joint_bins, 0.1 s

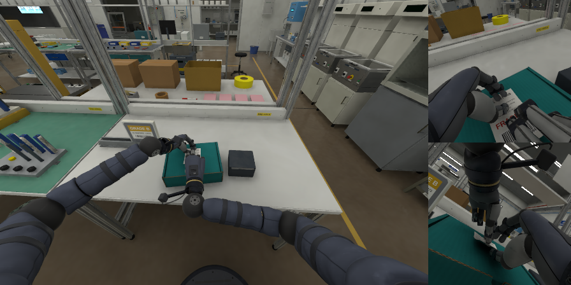R joints 35 8 -76 99 -51 -78 82, 548 74 109, 80 4 -60, 60 1 80, 18, tips 15 29 124, 24 61 125, 7 62 125, -10 41 59, -22 40 53. L joints 51 40 -60 97 48 -43 53, 615 79 97, 7 -50 -86, -98 14 -16, 10, tips 16 -35 124, 24 -60 125, 6 -60 125, -10 -41 66, -21 -39 60. Torso joints 697. Base. Camera 132 -4 594, 73 -3 -68, -5 -100 0

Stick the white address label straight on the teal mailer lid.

127 129 126 132 127 125 127 61 128 128 128 128 128 128 128 128 128 128 128 128 128 128 128 128 128 128 128 128 128 128 43 128 129 128 128 128 128 128 128 128 128 128 128 128 128 128 128 128 128 128
